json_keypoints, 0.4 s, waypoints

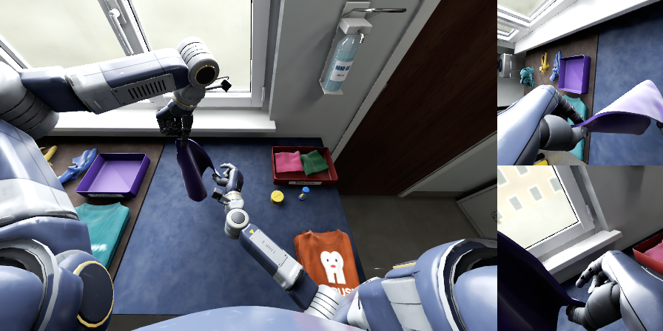R 487 113 184, 62 68 -40, 78 -61 18, 17, tips 15 24 124, 16 68 126, 6 44 74, -10 40 66, -22 40 59. L 463 195 367, -46 8 -89, -60 -76 24, 0, tips 14 -44 124, 16 -54 126, 6 -45 63, -10 -43 56, -22 -42 51. Base. Head 0 54. Camera 106 1 754, 58 0 -81, 0 -100 0
{"right": {"points": [412.6, 31.8, 231.6, 472.8, 124.2, 180.8, 501.4, 101.9, 187.4], "thumb": [15.3, 23.9, 124.4], "index": [15.5, 67.9, 125.6], "middle": [6.4, 43.7, 74.4], "ring": [-9.6, 40.3, 65.6], "little": [-21.6, 39.6, 59.1]}, "left": {"points": [517.5, 185.0, 473.2, 456.5, 187.1, 369.4, 468.6, 202.2, 364.5], "thumb": [14.2, -44.5, 123.6], "index": [16.5, -54.1, 126.2], "middle": [6.2, -44.7, 62.7], "ring": [-10.0, -42.7, 55.9], "little": [-21.8, -41.8, 50.7]}, "base": [0.0, 0.0, 0.000], "head": [0.000, 0.948]}

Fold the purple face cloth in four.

{"right": {"points": [412.6, 31.8, 231.7, 476.5, 121.3, 181.7, 497.7, 104.7, 186.6], "thumb": [15.4, 30.3, 124.4], "index": [15.6, 59.5, 125.6], "middle": [6.3, 43.8, 73.8], "ring": [-9.6, 40.4, 64.9], "little": [-21.4, 39.6, 59.1]}, "left": {"points": [517.6, 185.0, 473.2, 456.5, 187.0, 369.5, 468.7, 202.4, 364.6], "thumb": [21.3, -84.1, 98.7], "index": [26.5, -8.4, 96.0], "middle": [6.2, -44.7, 63.1], "ring": [-10.1, -42.9, 55.9], "little": [-21.3, -41.6, 50.9]}, "base": [-0.2, 0.0, 0.000]}
